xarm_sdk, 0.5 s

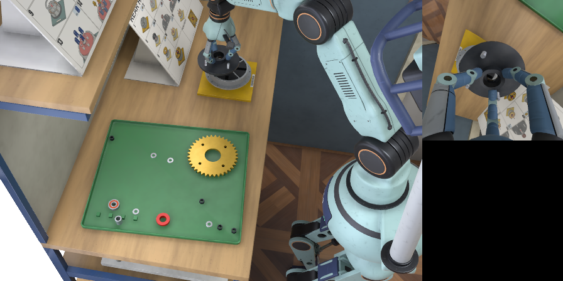R 453 -327 164, 0 1 -100, 100 0 0, 41, tips 0 -29 146, 23 14 146, -25 14 146. Base. Camera 290 795 1255, 9 -59 -81, -98 -17 1
arm.set_servo_cartesian([452.8, -326.6, 164.1, -179.8, -0.4, 90.2])
arm.set_gripper_position(244)
arm.move_thumb(0.0, -29.2, 145.8)
arm.move_index(23.3, 13.7, 145.8)
arm.move_middle(-25.0, 14.3, 145.7)
base.move(0.0, 0.0, 0.0)

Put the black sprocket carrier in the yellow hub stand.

arm.set_servo_cartesian([425.5, -381.2, 159.1, -179.6, 0.0, 90.1])
arm.set_gripper_position(157)
arm.move_thumb(0.0, -5.3, 135.3)
arm.move_index(-5.2, -2.6, 128.8)
arm.move_middle(3.6, -4.0, 128.7)
base.move(0.0, 0.1, 0.0)
